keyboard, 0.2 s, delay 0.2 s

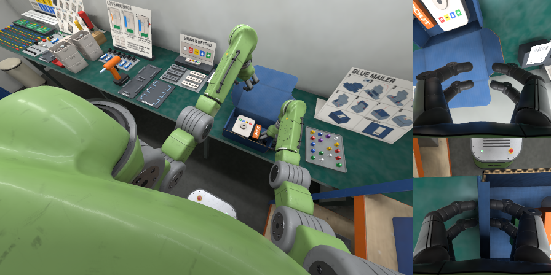R 340 711 320, -13 96 -26, -89 0 45, 16, tips 18 -16 130, 18 16 131, -18 17 131, -18 -16 130. L 181 477 553, 27 92 29, -71 -2 70, 30, tips 19 23 130, 18 -23 130, -18 -23 130, -18 23 130. Base. Camera 724, 0 88 47, 100 0 0

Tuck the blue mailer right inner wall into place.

R> x1 L> a1 s1 q1
